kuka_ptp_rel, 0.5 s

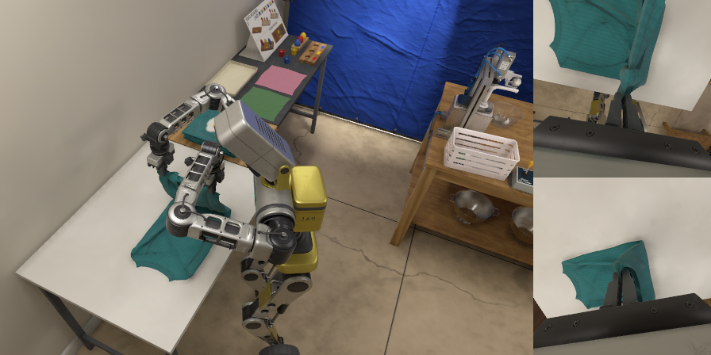R joints 112 48 -105 102 -79 89 -100, 456 -226 251, 6 -4 -100, -47 -88 0, 4. L joints 102 -8 -84 101 -80 92 81, 264 -120 255, 4 -2 -100, -48 -88 0, 5. Torso joints 431. Base. Camera 174 878 1385, -8 -68 -73, -100 7 4

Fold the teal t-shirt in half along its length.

R: PTP_REL {A1 -3.76, A2 -7.85, A3 -1.77, A4 -4.83, A5 -1.40, A6 -4.76, A7 2.70}
R: GRIP(0.0)
L: PTP_REL {A1 -3.53, A2 8.24, A3 -3.92, A4 6.60, A5 -3.79, A6 -2.54, A7 -2.25}
L: GRIP(0.0)
